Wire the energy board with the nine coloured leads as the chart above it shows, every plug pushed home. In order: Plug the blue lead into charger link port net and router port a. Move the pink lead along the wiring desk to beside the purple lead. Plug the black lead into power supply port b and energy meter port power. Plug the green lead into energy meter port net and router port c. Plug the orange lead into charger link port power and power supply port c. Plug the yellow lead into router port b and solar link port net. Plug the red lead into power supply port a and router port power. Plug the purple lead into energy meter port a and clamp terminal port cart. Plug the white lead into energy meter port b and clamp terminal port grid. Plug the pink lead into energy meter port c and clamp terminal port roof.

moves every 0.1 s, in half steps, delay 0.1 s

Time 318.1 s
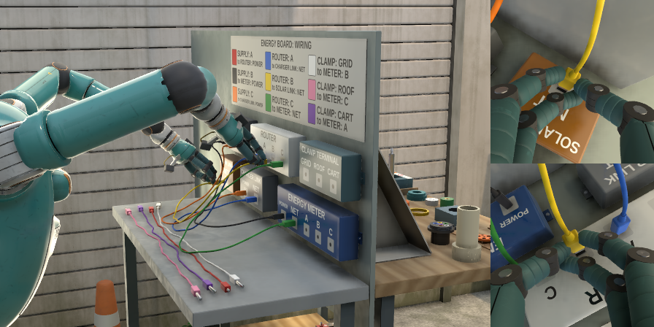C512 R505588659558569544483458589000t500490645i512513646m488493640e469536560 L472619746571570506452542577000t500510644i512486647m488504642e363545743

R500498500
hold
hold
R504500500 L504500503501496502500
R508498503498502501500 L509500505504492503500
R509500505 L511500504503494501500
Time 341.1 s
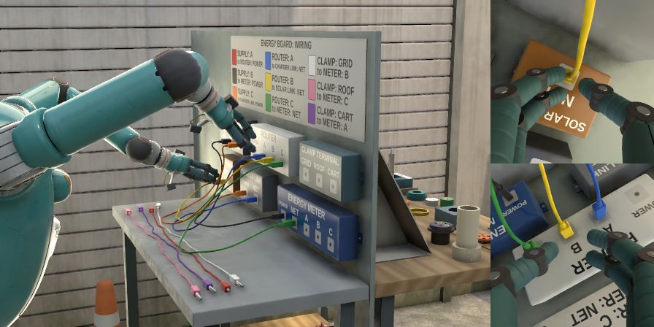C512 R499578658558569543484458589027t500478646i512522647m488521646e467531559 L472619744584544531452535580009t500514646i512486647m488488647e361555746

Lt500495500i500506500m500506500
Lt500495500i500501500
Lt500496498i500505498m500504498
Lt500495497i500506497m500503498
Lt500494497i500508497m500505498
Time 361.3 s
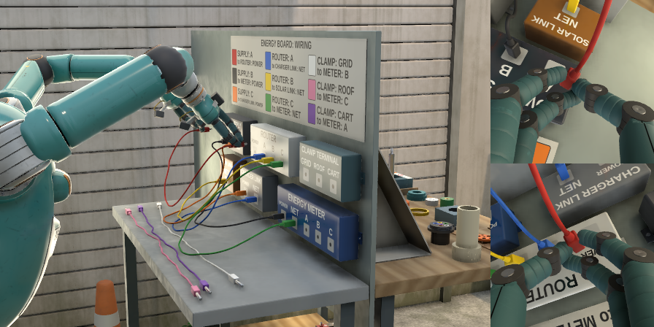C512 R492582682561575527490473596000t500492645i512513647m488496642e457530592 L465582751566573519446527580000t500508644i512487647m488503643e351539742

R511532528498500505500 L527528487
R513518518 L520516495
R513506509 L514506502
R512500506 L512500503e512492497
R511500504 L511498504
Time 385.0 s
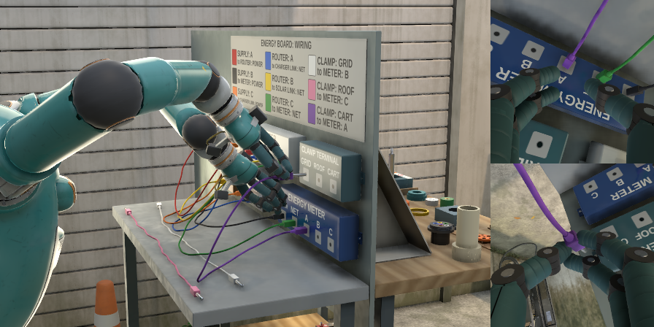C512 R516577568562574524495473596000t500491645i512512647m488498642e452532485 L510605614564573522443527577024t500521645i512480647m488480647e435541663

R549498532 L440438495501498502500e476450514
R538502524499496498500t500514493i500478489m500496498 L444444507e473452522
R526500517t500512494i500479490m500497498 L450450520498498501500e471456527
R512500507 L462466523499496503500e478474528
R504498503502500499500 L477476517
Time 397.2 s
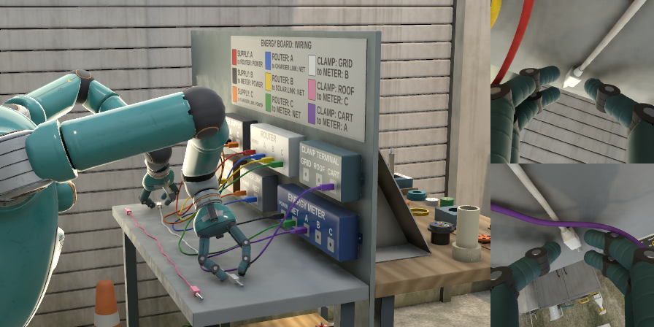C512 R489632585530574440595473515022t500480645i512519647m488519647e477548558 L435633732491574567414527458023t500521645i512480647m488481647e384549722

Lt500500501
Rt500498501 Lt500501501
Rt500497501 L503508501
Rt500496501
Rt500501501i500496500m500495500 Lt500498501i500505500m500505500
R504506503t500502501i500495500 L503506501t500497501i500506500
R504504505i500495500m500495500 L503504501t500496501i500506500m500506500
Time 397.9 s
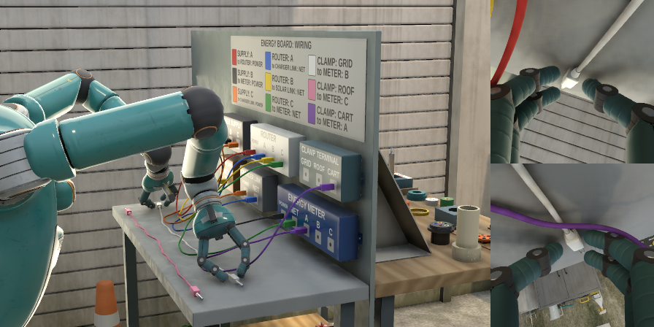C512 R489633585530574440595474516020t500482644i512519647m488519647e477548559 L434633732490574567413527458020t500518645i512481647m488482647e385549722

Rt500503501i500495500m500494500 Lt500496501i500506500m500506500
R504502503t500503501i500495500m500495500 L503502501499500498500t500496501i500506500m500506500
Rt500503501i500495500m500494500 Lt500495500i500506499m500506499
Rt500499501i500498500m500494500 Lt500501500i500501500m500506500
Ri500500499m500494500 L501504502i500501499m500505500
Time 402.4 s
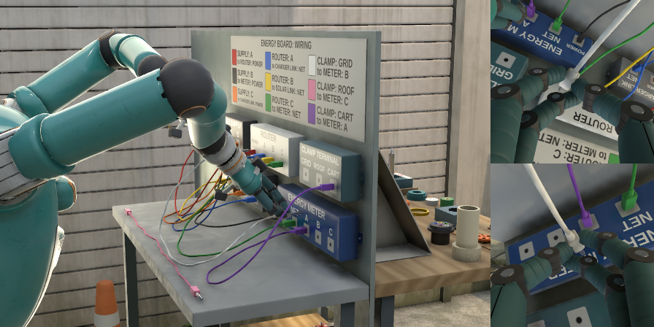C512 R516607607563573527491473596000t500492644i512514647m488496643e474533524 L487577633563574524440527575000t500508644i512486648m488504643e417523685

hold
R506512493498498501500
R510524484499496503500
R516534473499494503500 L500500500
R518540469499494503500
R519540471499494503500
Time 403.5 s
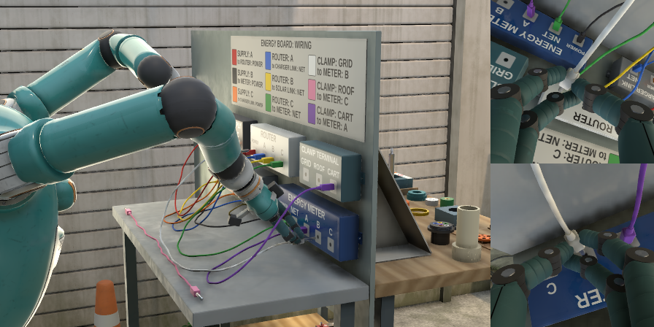C512 R523619599559575530486474595000t500493644i512514647m488496643e475540518 L487577633563574524440527575000t500508644i512486648m488503643e417523685

R508500503e502496508
R508500503e500496509
R511498504e502498508
R512500506
R513500505
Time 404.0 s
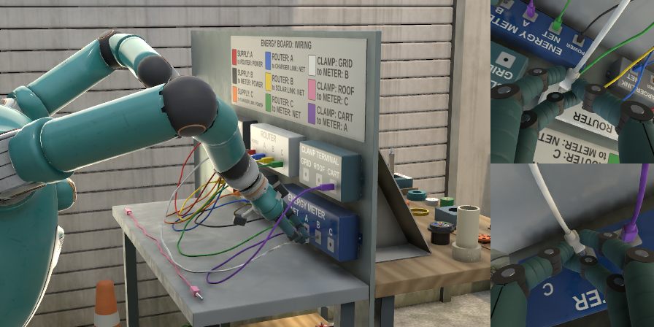C512 R525619600559575530486474595000t500493644i512514647m488496643e475540519 L487577633563574524440527575000t500508644i512486648m488503643e417523685

R511500504
R511500504t500518490i500478491m500490495
R510502502t500522487i500475489m500487493
Rt500525485i500473487m500485491
Rt500527482i500470485m500483489
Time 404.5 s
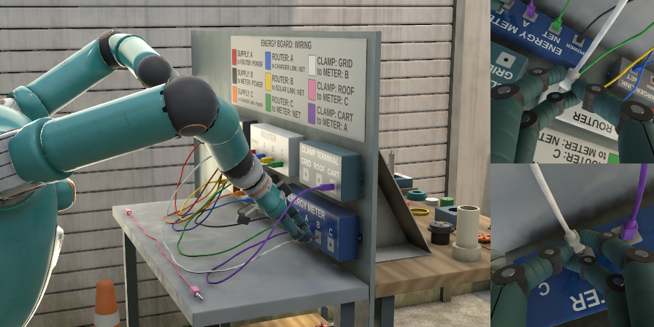C512 R527619601559575530486474595000t500493644i512514647m488495643e476540520 L486577633563574524440527575000t500508644i512486648m488503643e417523685

Rt500531477i500466481m500480486
R512502503
R518502505t500530479
R520500504
R521502503
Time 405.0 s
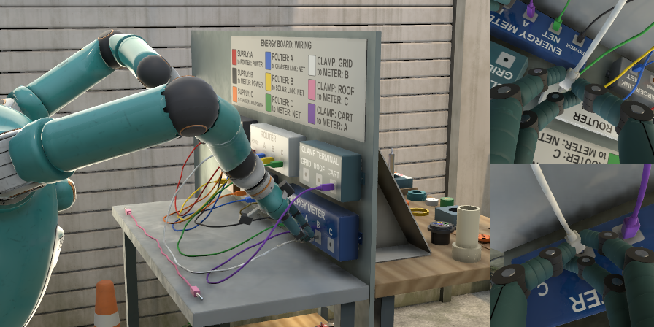C512 R528619602559575530486474595000t500495643i512514647m488493642e476540521 L486577633563574524440527575000t500508644i512486648m488503643e417523685

R521502503
R521502501
R521504501
R518504500
R519502502
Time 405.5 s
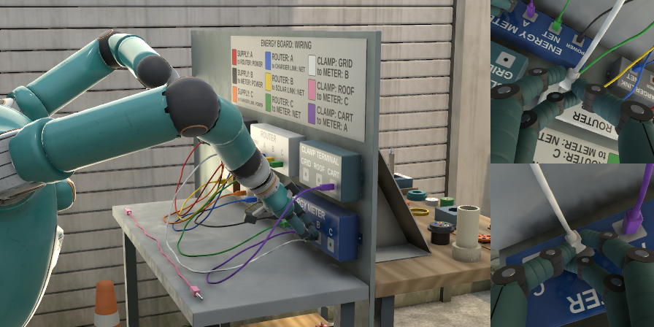C512 R530619603558575530485473595000t500495643i512514647m488493642e476541522 L486577633563574524440527575000t500508644i512486648m488503643e417523685

R521504503
R521504503i500465480
R523502502t500529479i500466482
R525502501
hold
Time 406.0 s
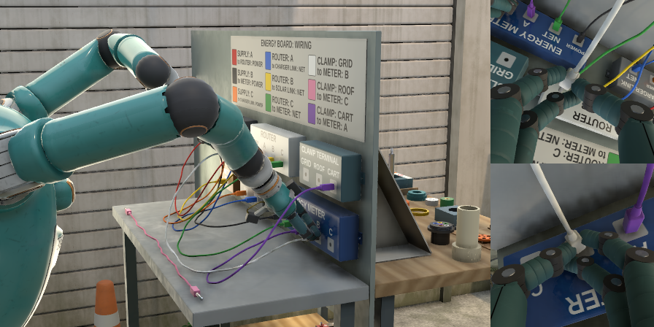C512 R531619603558576530485474595000t500495642i512515647m488493642e476541523 L486577633563574524440527575000t500508644i512486648m488503643e417523685

R523502502
hold
R521502501t500522486i500473487m500487491
R514500502t500508496i500490497m500496497
R506500504t500499500i500501500m500501500
R504500505t500498500i500501500m500502500
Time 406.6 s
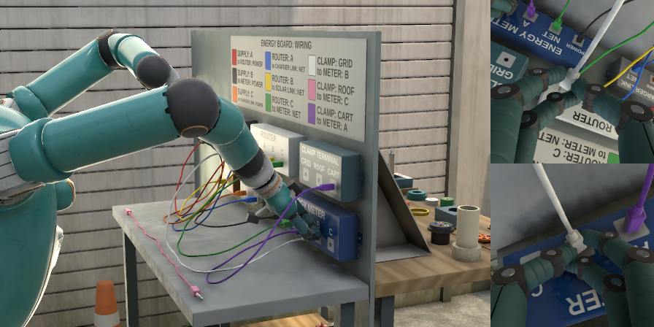C512 R532619603558576530485474595000t500496642i512516648m488493642e476541523 L486577633563574524440527575000t500508644i512486648m488503643e417523685

R502500504t500497500i500503500m500503500
R499500503t500497500i500503500m500505501
R498500505t500489502i500508499m500521504
R495500504t500488503i500504499m500524505
R493498503t500488503i500500499m500524506
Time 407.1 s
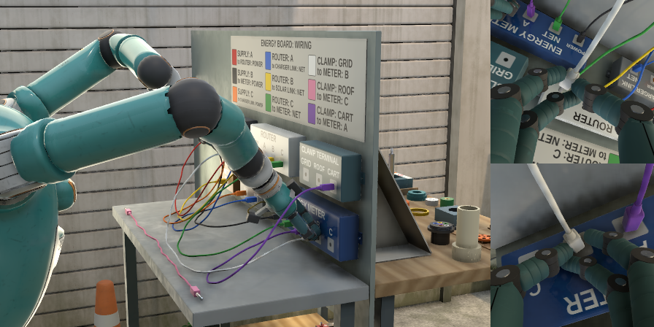C512 R532619604559575530486474595000t500491642i512520648m488496641e477541523 L487577633563574524440527575000t500508644i512486648m488503643e417523685

R495498503m500521506
R496498502t500497501m500518505
R495492498m500516504
R489484496m500514504
R479474492m500511502e490478489
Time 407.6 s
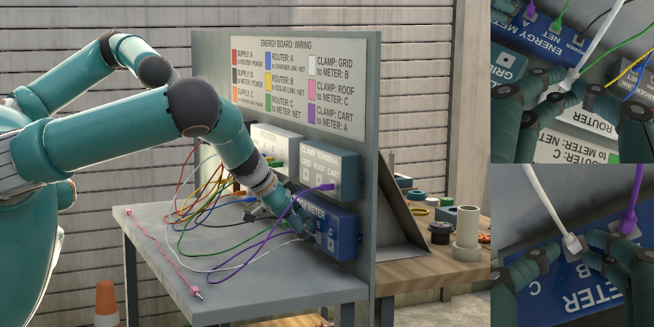C512 R529618603559575530486474595024t500479645i512521647m488519646e476541522 L487577633563574524440527575000t500508644i512486648m488503643e417523685

R470468488m500501500
R467464487m500494499
R470474488m500492498
R483482493m500494499
hold
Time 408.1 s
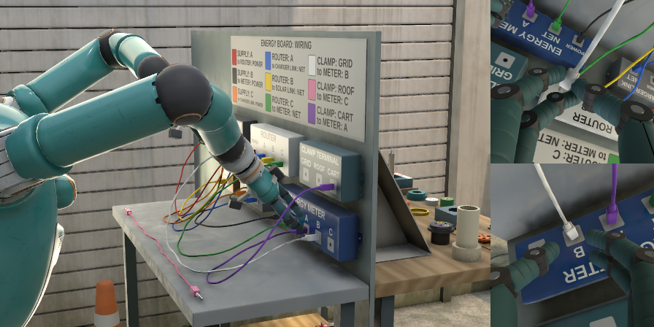C512 R522610601559575530486473595026t500479645i512521647m488523647e473535517 L487577633563574524440527575000t500508644i512486648m488503643e417522685

R500500500
hold
R499498498 L501498497
R492488493 L507498488500502500500
R483478484500502500500 L517498474
R470462470500504500500 L530496457500502500500
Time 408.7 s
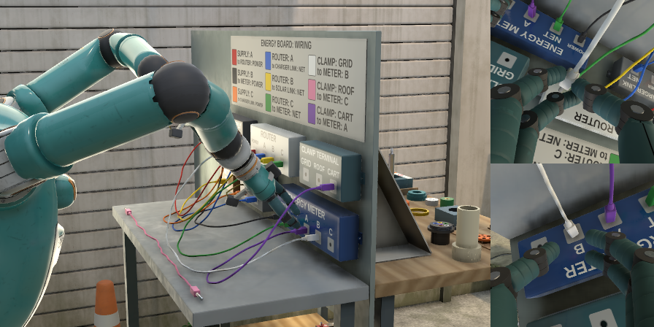C512 R521608600559575530486474595025t500479645i512521647m488520647e472534516 L487577632563574524440527575000t500508644i512486648m488503643e417522684

R461450459500506500500 L543494446502504499500
R457442452500506500500 L550494456501504497500
R459442446500506500500 L555498476499504498500
R471450439500506500500 L557502495499506498500
R487458431500506500500 L555504505
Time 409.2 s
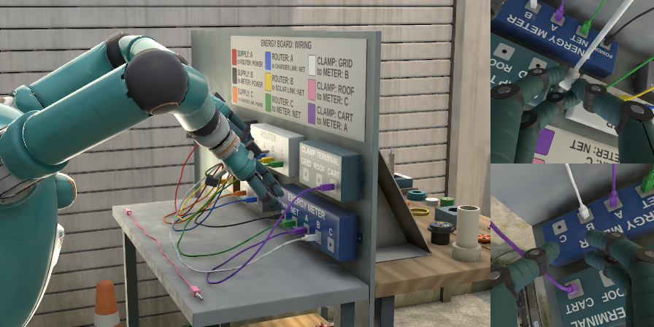C512 R510595588561575527490473596025t500479645i512521647m488520647e464529502 L499576621564574522442527577000t500508644i512486648m488503643e425525673

R503468423500506500500 L543504506502504499500
R511476421500506500500 L527502505
R511482439500506500500 L512502503
R508488461 L503500501499500498500
R505496482
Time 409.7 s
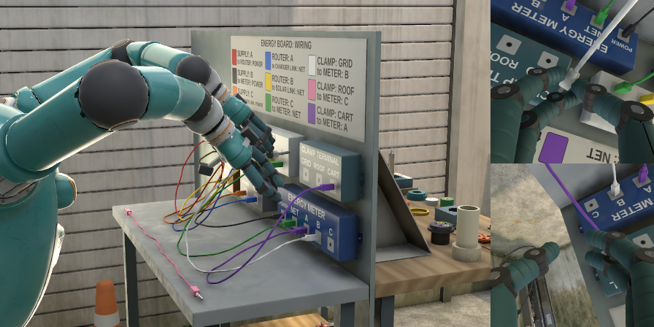C512 R510586569562574524496473596025t500479645i512521647m488520647e452533485 L509576622565573521445526579000t500508644i512486648m488503643e427528671

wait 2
R500500500
hold
L502502499
L506512493499502503500
L509524487
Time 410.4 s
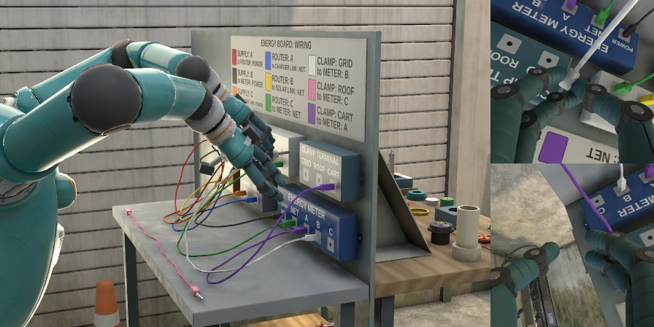C512 R511586567562574524496473596025t500479645i512521647m488520647e451533483 L509577622565573521445527579000t500508644i512486648m488503643e427528671

L513534481499502503500e513514481
Re497496504 L517540476499502503500e516516477
L518536478499504503500
L518524487
L516516497498500501500
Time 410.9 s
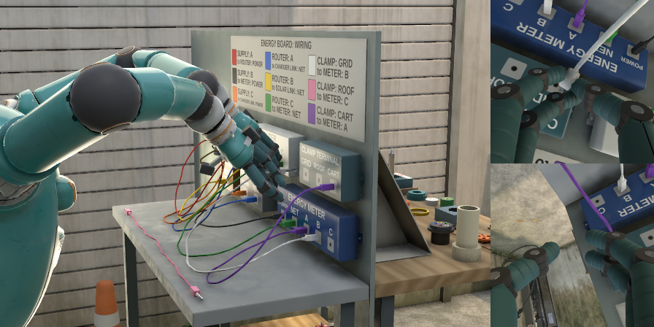C512 R511585567563574524496473596025t500479645i512521647m488520647e451533483 L513585617564575518446526580000t500508644i512486648m488503643e431533666

L513508500
L511500504
L509500505
L509498505
L510500502
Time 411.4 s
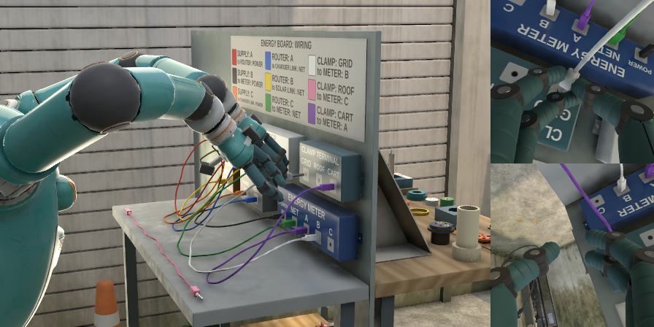C512 R511586567562574524496473596025t500479645i512521647m488520647e451533483 L516588617563575518446527580000t500508644i512486648m488503643e433535665

L510500502
L511500504
L512500506
L511500504
hold
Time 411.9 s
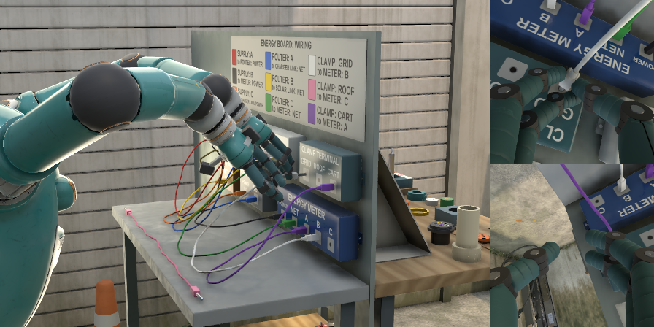C512 R511586567562574524496473596025t500479645i512521647m488520647e451533483 L519588618563575518446527580000t500508644i512487648m488503643e433536664

Lt500483491i500521491m500508496
Lt500479488i500524489m500511494
Lt500476485i500527487m500514492
L505502502t500471480i500531483m500517488
L511502504t500469477i500534481m500519486
L515502508m500519487
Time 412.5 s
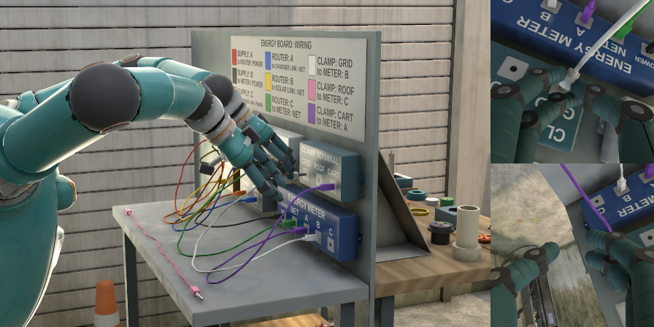C512 R511586567562574524496473596025t500479645i512521647m488520647e451533483 L520588618563575518446527580000t500507643i512487648m488505643e433537664

L519502511500500500500t500470479
L519502511i500535480
L514500511t500471480
L518502514
L519502513
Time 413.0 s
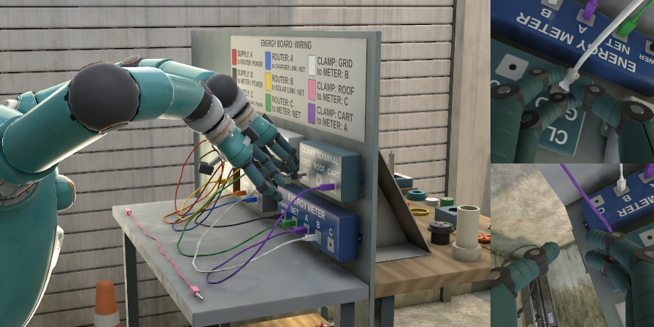C512 R510585566563574524496473596025t500479645i512521647m488520647e451533483 L522588619563576517447526580000t500506642i512486648m488506642e434538663

L520502515
L523502516
L525502515
L521502512
L517502512
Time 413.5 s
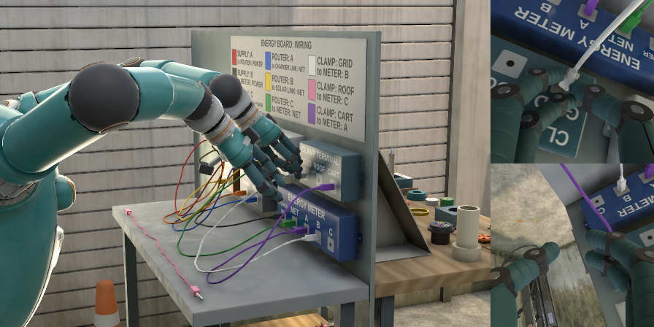C512 R511586567562574524496473596025t500479645i512521647m488520647e451533483 L524588620563576517447526580000t500506642i512486648m488507642e434539663

Lt500470479i500534481
hold
hold
L512502507t500474483i500530485m500515490
L508500503t500488494i500513495m500506496
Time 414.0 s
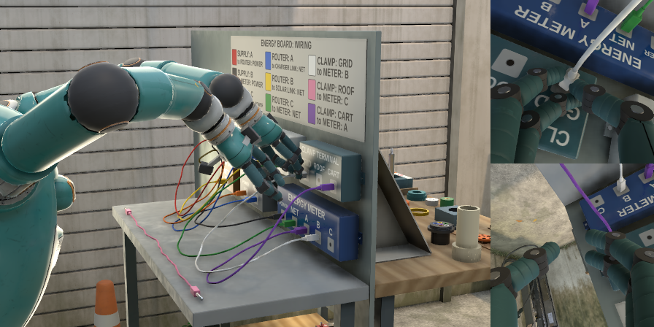C512 R510585567563574524496473596025t500479645i512521647m488520647e451533483 L525588620563576517447526580000t500506642i512486648m488507642e434539662

L505500502t500501500i500499500m500499500
L504500500t500502500i500498500m500498500
Lt500502500i500497500m500498500
L503500496t500503500i500497500m500497500
L499500494t500510501i500492499m500482503
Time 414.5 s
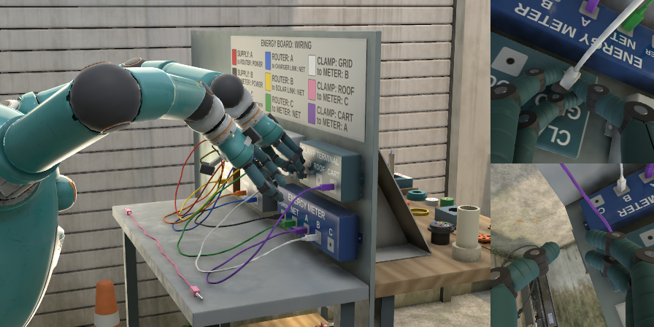C512 R511586567562575524496473596025t500479645i512521647m488520647e451533483 L525588620563575518446526580000t500509643i512483648m488504642e435539662

L497500493t500510502i500496499m500479504
L496500495t500508502i500499499m500481504
L496500495m500485503
L492492497m500493501e494484501
L485484496t500501500e491480504
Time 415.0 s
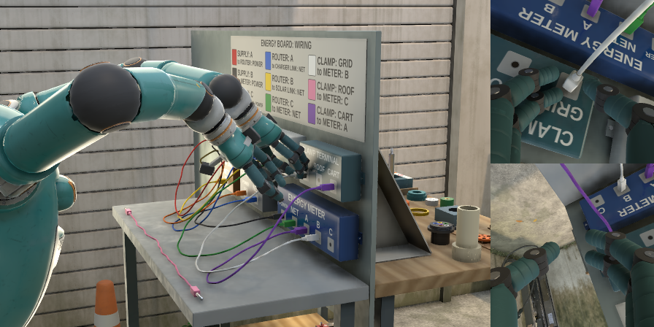C512 R511586567562574524496473596025t500479645i512521647m488520647e451533483 L524587619563575518446527580022t500520645i512479647m488482646e435539662

L476474491t500501500
L468464489
L466468490
L470470488
L481482493
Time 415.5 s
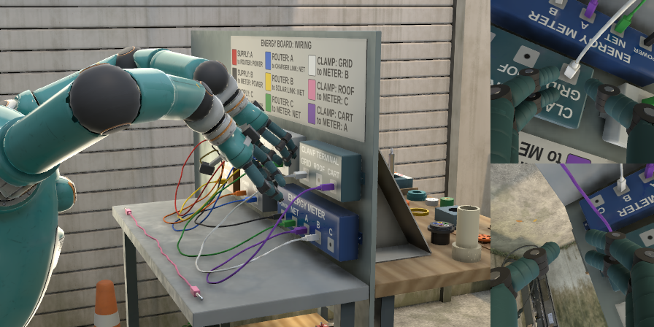C512 R511586567562574524496473596025t500479645i512521647m488520647e451533483 L517579616564575518446527580024t500521645i512480647m488480646e432533663

hold
hold
L502500499
R500500500500502500500i500498499m500499500 L497500499i500502499
R496502502500506500500t500503499i500496499m500497499 L482500495500494500500i500501499m500501500
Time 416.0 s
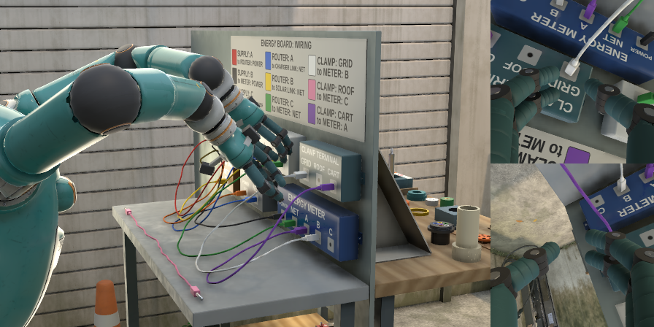C512 R511586567562575523496473596025t500479645i512521647m488520647e451533483 L515578615563575518446527580024t500521645i512480647m488480646e431531664

R493504503500512500500t500499500i500499500m500499500 L463500493500488500500
R487508504499522498500t500500501 L434500487500480500500
R483512506499530498500 L413502489500472500500e486468489
R481514507500534500500t500501500 L409504504502468499500e483466493
R480512505500534500500 L415508527501466502500e486478507
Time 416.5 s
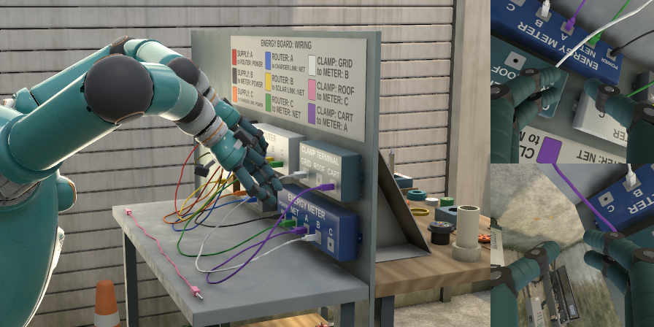C512 R508588567566574511515473595023t500479646i512519647m488519647e454531488 L499578613560575528433527569023t500521645i512481646m488481646e429526663

R478514506500534500500 L426512553501466502500e484486527
R479514508502536499500 L435512573500466500500e480488543
R480514509500536500500 L438514583500466500500e477488549
R481514507500534500500 L438516585501468502500
R481514507500534500500 L438516583501468502500
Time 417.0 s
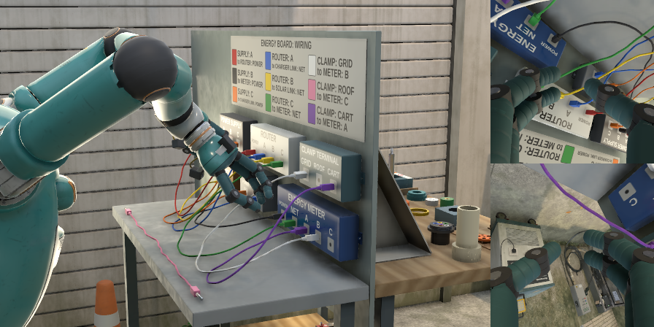C512 R502592569566574488545473585022t500480645i512519647m488519647e462524503 L479581631548575546415527545023t500521645i512481646m488481646e423521671

R481514507500536500500 L439514582501466502500
R481514507500536500500e515488559 L439514582501466502500e465484543
R481514507500536500500e511490557 L439516582500466500500e458476538
R480514505500536500500e512496552 L439516580500466500500e461486543
R480514505500534500500e512500549 L437522581501466502500e465502548
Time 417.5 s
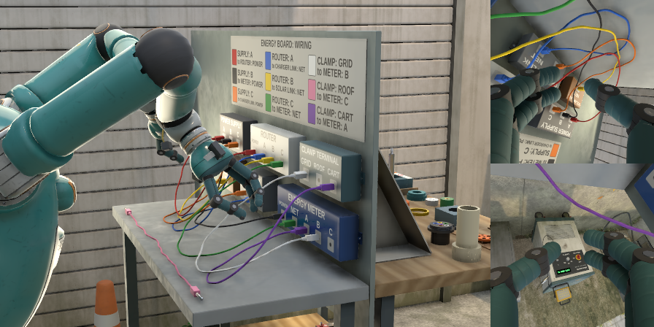C512 R497595569558574466571473565022t500480645i512519647m488519647e466522520 L461586655531575559405527516023t500521645i512481646m488481646e414519684

R483514506500534500500e511502546 L438526578501468502500
R483516506501536502500e510506544 L438530578500468500500
R483514506500536500500 L437530577500466500500e459502539
R481514507500534500500 L437530577501466502500e455498537
R482514504500534500500 L436528575501468502500e454510544
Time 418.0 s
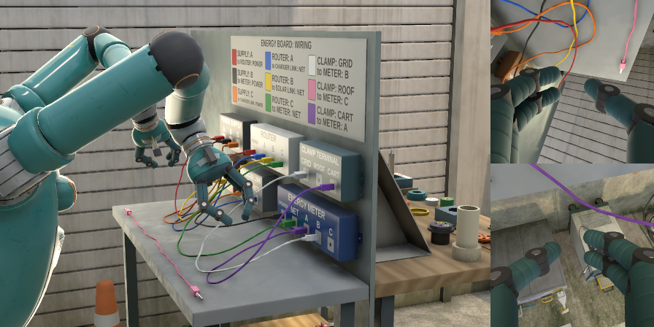C512 R491599571544574449589473538022t500480645i512519647m488519647e469523533 L443593677511575566405526486023t500521645i512481646m488481646e404520698

R482516504500534500500 L437532577500466500500e453522549
R476520505500532500500 L444536578500466500500
R466526507502526499500 L451542579500468500500
R452536510502516499500 L460548579502468499500
R441548511501508502500 L466556574503470501500
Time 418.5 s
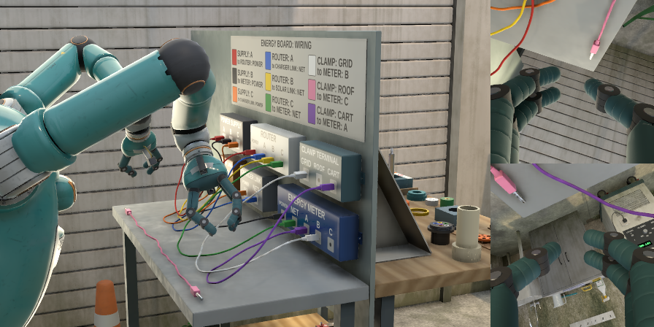C512 R483605572528574439596472511022t500480645i512519647m488519647e471526542 L427603699490575566414527457023t500521645i512481646m488481646e390526711

R444556509 L472560558501478502500
R453562504 L475562541500486500500
R466562503 L475562523
R477558502 L475560512
R485544501e504522522 L481546507
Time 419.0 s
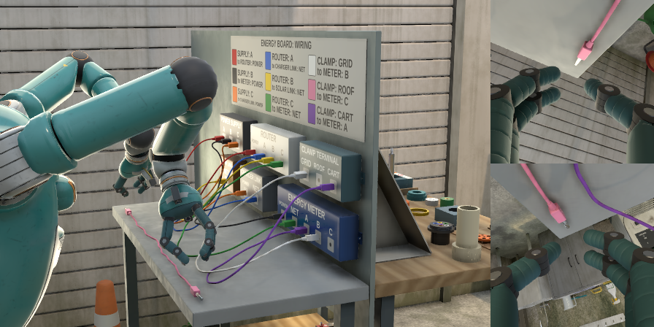C512 R471621574526574438596473509022t500480645i512519647m488519647e474534551 L419620711480574564421526444023t500521645i512481646m488481646e385536718

R488530499 L488530503
R494514501 L494514501
hold
hold
R505504491 L500506504
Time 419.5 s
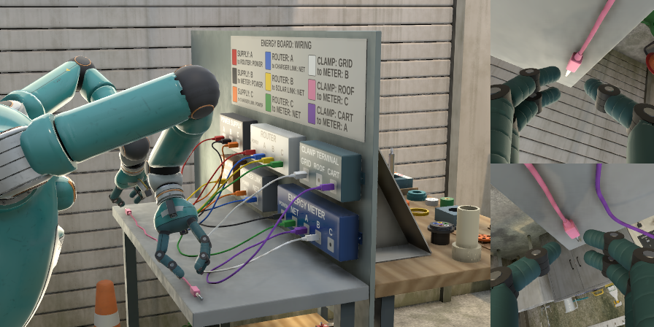C512 R469626574526574438596473509022t500480645i512519647m488519647e475538555 L417626712480574564421526445023t500521645i512481646m488481646e386540719

R507510483500498500500 L499514512499498498500
R509518478 L496522515
R509522478502498499500 L495526513500498500500
R507524483 L496524511
R505522491 L499520507
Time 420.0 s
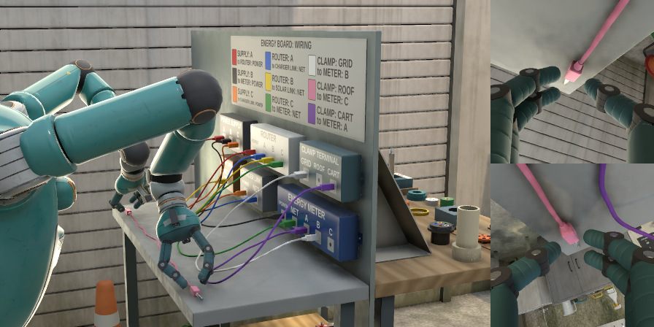C512 R471630569527574439596473510022t500480645i512519647m488519647e476540551 L416631715479574564422527443023t500521645i512481646m488481646e385542720

R503516496 L500516504
R502512499 L500510500
R503510501500500500500t500498501 Lt500501501
L503508501
Rt500496502 Lt500503502
